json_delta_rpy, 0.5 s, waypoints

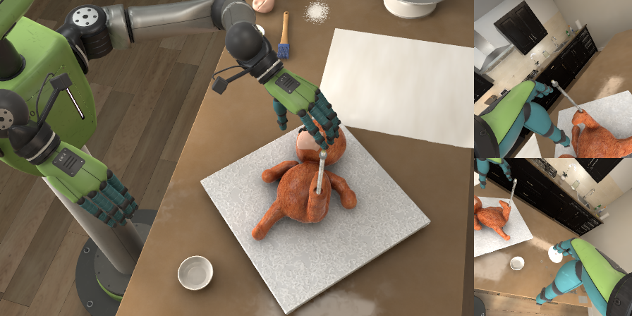R 444 -128 422, 0 0 -100, 100 8 0, 96, tips 15 -12 123, 21 106 124, 4 106 125, -13 107 122, -28 104 102. L 654 217 332, 34 -5 -94, -93 15 -34, 96, tips 15 12 123, 21 -104 125, 4 -106 125, -12 -107 122, -28 -104 102. Camera 916 -314 1183, -35 41 -84, 83 55 -8

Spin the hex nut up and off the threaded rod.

{"right": {"position": {"x": -0.1, "y": -0.3, "z": 0.0}}, "left": {"position": {"x": -14.9, "y": -57.8, "z": -1.1}, "thumb": {"thumb_x": -0.1, "thumb_y": -0.3, "thumb_z": 0.1}, "index": {"index_x": 0.9, "index_y": -2.1, "index_z": -0.3}, "middle": {"middle_x": -0.6, "middle_y": 0.0, "middle_z": -0.2}, "ring": {"ring_x": -0.3, "ring_y": 0.3, "ring_z": 0.0}, "little": {"little_x": 0.0, "little_y": 0.1, "little_z": 0.0}}}
